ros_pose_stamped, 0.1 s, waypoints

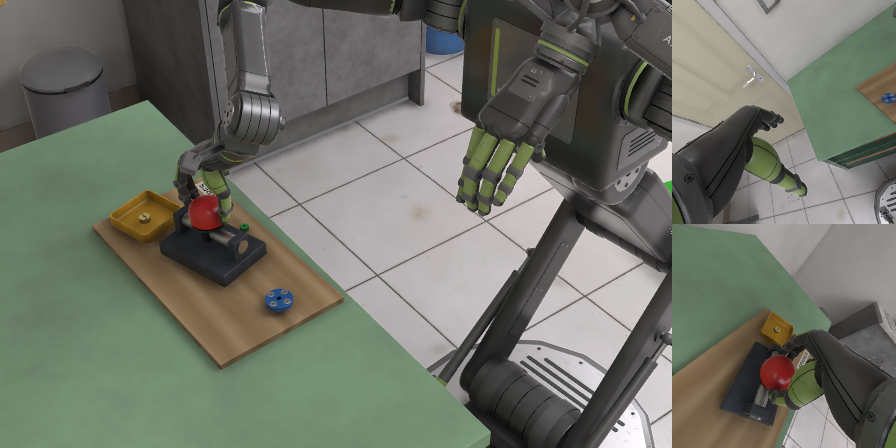R 496 -281 925, 0 0 -100, 15 -99 0, 51, tips 14 13 124, 24 79 125, 6 79 125, -10 40 61, -21 40 55. L 378 190 1184, 0 0 -100, -100 0 0, 96, tips 15 12 123, 21 -106 124, 4 -106 125, -13 -107 122, -28 -104 102. Base. Camera 1082 762 1847, -48 -60 -63, -76 65 -3
right_pose: {position: {x: 0.4961, y: -0.2806, z: 0.9254}, orientation: {x: 0.997, y: 0.074, z: 0.002, w: 0.001}}
right_gripper: {position: 0.0509}
right_thumb: {thumb_x: 0.0144, thumb_y: 0.0131, thumb_z: 0.1243}
right_index: {index_x: 0.0241, index_y: 0.0794, index_z: 0.1252}
right_middle: {middle_x: 0.0065, middle_y: 0.0786, middle_z: 0.1255}
right_ring: {ring_x: -0.0096, ring_y: 0.0400, ring_z: 0.0607}
right_little: {little_x: -0.0211, little_y: 0.0399, little_z: 0.0553}
left_pose: {position: {x: 0.3784, y: 0.1897, z: 1.1837}, orientation: {x: -0.707, y: 0.707, z: -0.001, w: 0.000}}
left_gripper: {position: 0.0960}
left_thumb: {thumb_x: 0.0150, thumb_y: 0.0120, thumb_z: 0.1231}
left_index: {index_x: 0.0211, index_y: -0.1057, index_z: 0.1242}
left_middle: {middle_x: 0.0040, middle_y: -0.1062, middle_z: 0.1253}
left_ring: {ring_x: -0.0125, ring_y: -0.1069, ring_z: 0.1215}
left_little: {little_x: -0.0281, little_y: -0.1044, little_z: 0.1022}
base: {forward: 0.0000, left: 0.0000, turn_left: 0.000}

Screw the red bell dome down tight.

right_pose: {position: {x: 0.4969, y: -0.2807, z: 0.9272}, orientation: {x: 0.962, y: -0.272, z: 0.002, w: 0.000}}
right_gripper: {position: 0.0369}
right_thumb: {thumb_x: 0.0163, thumb_y: 0.0344, thumb_z: 0.1212}
right_index: {index_x: 0.0230, index_y: 0.0705, index_z: 0.1241}
right_middle: {middle_x: 0.0064, middle_y: 0.0673, middle_z: 0.1230}
right_ring: {ring_x: -0.0096, ring_y: 0.0410, ring_z: 0.0573}
right_little: {little_x: -0.0210, little_y: 0.0404, little_z: 0.0536}
left_pose: {position: {x: 0.3784, y: 0.1896, z: 1.1838}, orientation: {x: -0.707, y: 0.707, z: 0.000, w: 0.000}}
base: {forward: -0.0007, left: 0.0004, turn_left: 0.000}
